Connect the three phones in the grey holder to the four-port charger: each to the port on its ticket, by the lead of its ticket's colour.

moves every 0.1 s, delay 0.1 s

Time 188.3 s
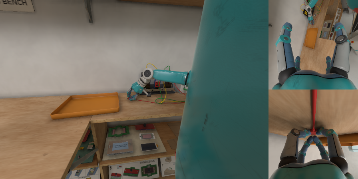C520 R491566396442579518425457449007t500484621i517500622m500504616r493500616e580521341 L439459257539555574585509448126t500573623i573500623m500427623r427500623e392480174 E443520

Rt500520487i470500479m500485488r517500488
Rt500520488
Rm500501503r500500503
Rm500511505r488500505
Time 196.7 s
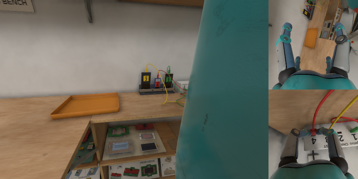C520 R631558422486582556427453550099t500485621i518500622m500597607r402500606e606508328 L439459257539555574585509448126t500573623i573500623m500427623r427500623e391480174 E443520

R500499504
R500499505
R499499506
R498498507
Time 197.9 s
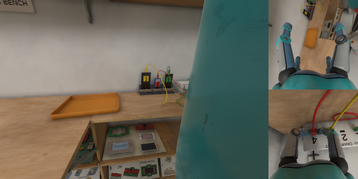C520 R631558426486582555427454551098t500485620i518500621m500597607r402500606e602504335 L439459257539555574585509448126t500573623i573500623m500427623r427500623e391480174 E443520

R499498499
R499499498
R500499497
hold
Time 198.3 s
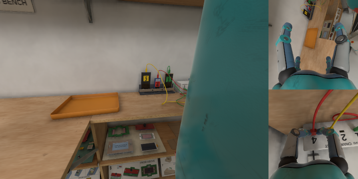C520 R631558425486582556427454550099t500485620i518500621m500597607r402500606e604506332 L439459257539555574585509448126t500573623i573500623m500427623r427500623e391480174 E443520

hold
hold
Rt500491500i505500499
Rt500493498
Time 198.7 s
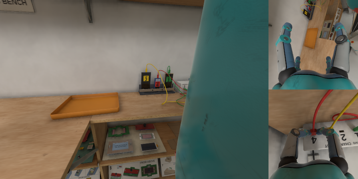C520 R631558425486582556427453550099t500485620i518500621m500597607r402500606e604506331 L439459257539555574585509448126t500573623i573500623m500427623r427500623e391480174 E443520

Rt500493498
Rt500492498i505500499
Rt500495502i507500501
Rt500497503i505500502
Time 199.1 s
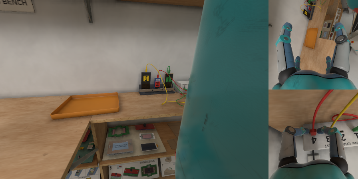C520 R631558424486582556427453550109t500475618i523500620m500597607r402500606e605506331 L439459257539555574585509448126t500573623i573500623m500427623r427500623e391480174 E443520

Rt500499503i502500502
Rt500500502i500500502
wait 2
Rt500501500
hold
R500498498t500484501i517500501m500478513r522500514
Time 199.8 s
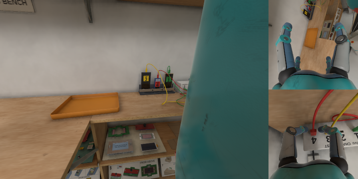C520 R631558424486582556427453550111t500473622i526500623m500597607r402500606e605506331 L439459257539555574585509448126t500573623i573500623m500427623r427500623e391480174 E443520

R501492491t500475501i525500500m500454516r546500517
R504485481m500457514
R505477470
R506474463m500486501
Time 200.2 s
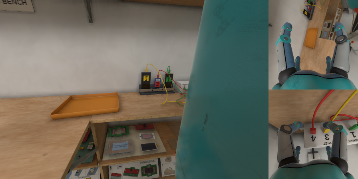C520 R632555420486582556427454550097t500453624i545500624m500564622r437500623e609508325 L439459257539555574585509448126t500573623i573500623m500427623r427500623e392480174 E443520

R505472461m500495500r504500500
R505472462t500499500m500499500
R504474465i501500500
R504478470
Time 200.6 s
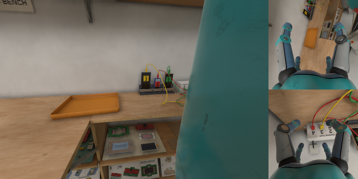C520 R634543404487582556427454551089t500449623i551500623m500551623r448500623e619509305 L439459257539555574585509448126t500573623i573500623m500427623r427500623e391480174 E443520

R503483477
R502487483
R502493491
hold
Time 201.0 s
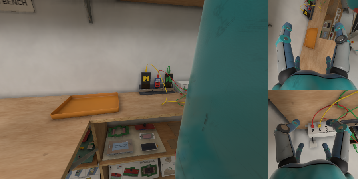C520 R635536393486582556427453550090t500448623i551500623m500551623r448500623e623507295 L439459257539555574585509448126t500573623i573500623m500427623r427500623e391480174 E443520

R500499500
hold
hold
hold
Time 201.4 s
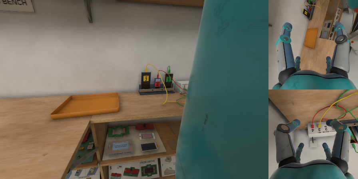C520 R635535392486582556427453550090t500448623i551500623m500552623r448500623e623507295 L439459257539555574585509448126t500573623i573500623m500427623r427500623e391480174 E443520

hold
hold
hold
hold
